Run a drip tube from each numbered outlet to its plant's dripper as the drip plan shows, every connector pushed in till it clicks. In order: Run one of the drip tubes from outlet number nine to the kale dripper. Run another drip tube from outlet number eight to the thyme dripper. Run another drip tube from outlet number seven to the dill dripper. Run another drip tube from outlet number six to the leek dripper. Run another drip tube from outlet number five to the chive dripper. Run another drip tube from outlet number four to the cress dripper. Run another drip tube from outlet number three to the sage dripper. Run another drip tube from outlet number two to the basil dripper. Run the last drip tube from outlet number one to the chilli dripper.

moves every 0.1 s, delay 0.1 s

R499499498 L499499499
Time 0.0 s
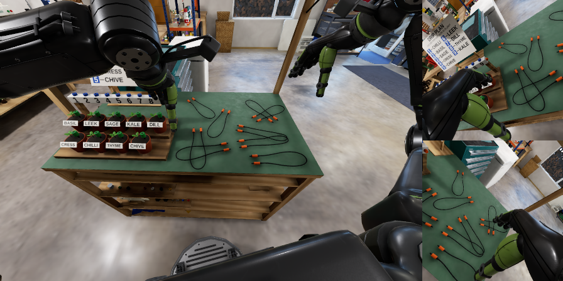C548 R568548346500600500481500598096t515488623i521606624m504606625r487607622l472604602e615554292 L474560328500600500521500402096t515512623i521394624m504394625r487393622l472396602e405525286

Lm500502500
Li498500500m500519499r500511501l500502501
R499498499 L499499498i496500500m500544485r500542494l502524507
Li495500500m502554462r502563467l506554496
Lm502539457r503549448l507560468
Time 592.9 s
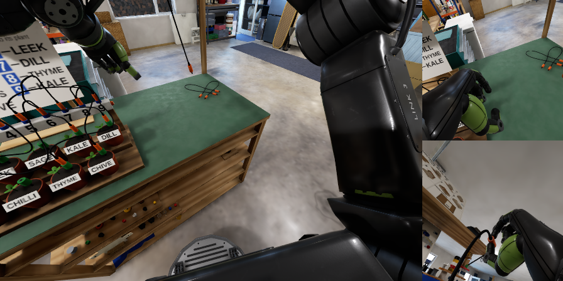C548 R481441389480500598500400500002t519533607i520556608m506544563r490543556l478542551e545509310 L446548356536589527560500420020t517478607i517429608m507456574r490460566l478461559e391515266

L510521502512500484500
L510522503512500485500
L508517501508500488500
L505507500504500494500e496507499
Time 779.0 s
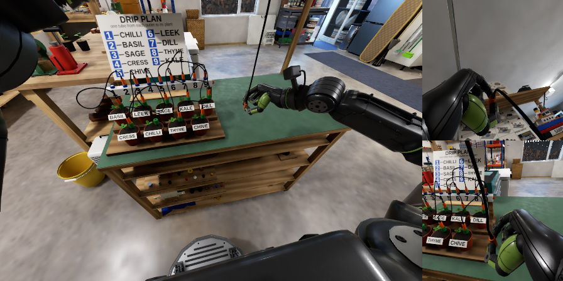C548 R530574354433573510496484599002t518534606i520557608m507546562r490543556l478542550e624561281 L523456371555500584500600500002t518466606i519444608m507455563r490457556l479459551e442507288

hold
hold
hold
hold
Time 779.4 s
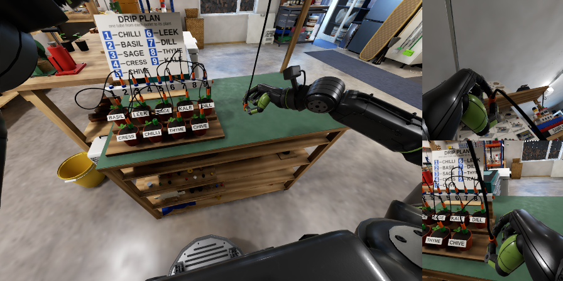C548 R530575353432573509496484599002t518534606i520557608m507546562r490543556l478542550e622561279 L523457371555500584499600500002t518466606i519444608m507455563r490457556l479459551e440507287

hold
hold
hold
hold
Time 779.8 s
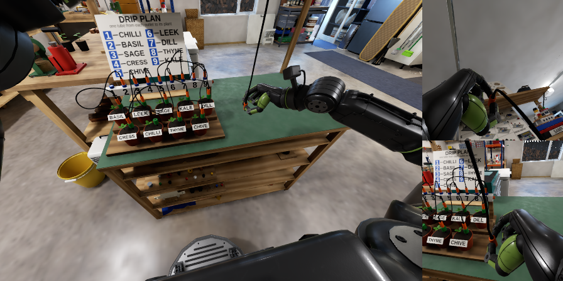C548 R529574353432573510496484599002t518534606i520557608m507546562r490543556l478542550e623561280 L523456371555500584500600500002t518466606i519444608m507455563r490457556l479459551e440507287

hold
hold
hold
hold
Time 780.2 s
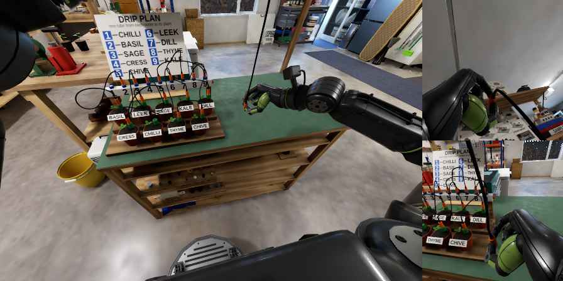C548 R529574353432573509496484599002t518534606i520557608m507546562r490543556l478542550e623561280 L523457371555500584500600500002t518466606i519444608m507455563r490457556l479459551e440507287

hold
hold
R487490501500501500500 L481512500496497496500
R475482503500502500500 L462525503491495492500
R469478505500503500500 L452531505489494491500e463503495
